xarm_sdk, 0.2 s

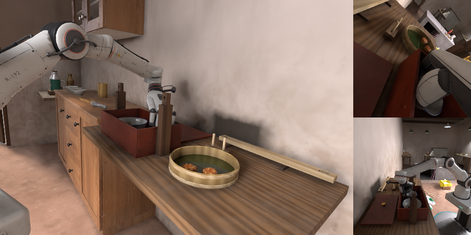R 676 -135 32, -11 4 -99, -50 -87 2, 18, tips 22 39 176, 22 95 178, 9 61 105, -14 57 94, -31 55 85. Base. Camera -16 -585 307, 85 47 -22, 50 -86 8
arm.set_servo_cartesian([676.2, -135.2, 32.3, 178.7, 6.5, -30.2])
arm.set_gripper_position(110)
arm.move_thumb(21.5, 39.3, 176.3)
arm.move_index(21.8, 95.0, 177.9)
arm.move_middle(8.6, 61.3, 105.3)
arm.move_ring(-13.6, 57.2, 93.6)
arm.move_little(-30.5, 55.5, 84.5)
base.move(0.0, 0.0, 0.0)

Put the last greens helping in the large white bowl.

arm.set_servo_cartesian([676.2, -135.2, 32.2, 178.6, 6.5, -30.1])
arm.set_gripper_position(31)
arm.move_thumb(21.5, 48.3, 176.3)
arm.move_index(22.8, 84.0, 177.9)
arm.move_middle(8.5, 61.5, 105.6)
arm.move_ring(-13.7, 57.2, 93.7)
arm.move_little(-30.3, 55.5, 84.7)
base.move(-0.1, -0.1, 0.0)
